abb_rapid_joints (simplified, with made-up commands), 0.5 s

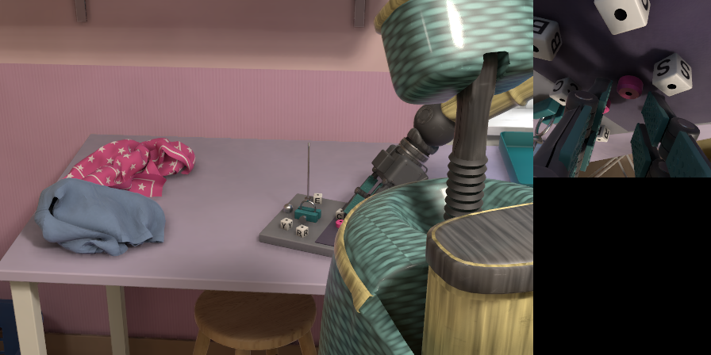R joints 140 42 26 118 -17 -31 104, 655 -141 55, 5 63 -78, -100 7 0, 30. Torso joints 432. Camera -774 502 870, 86 -27 -43, -30 -95 -1
MoveAbsJ [139.9,42.1,25.9,118.1,-17.3,-31.1,104.4], v10, fine, tool0;
g_MoveTo 29.7;
Set_torso [431.9];

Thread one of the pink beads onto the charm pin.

MoveAbsJ [140.0,41.9,25.9,118.1,-17.6,-31.1,104.7], v10, fine, tool0;
g_MoveTo 16.7;
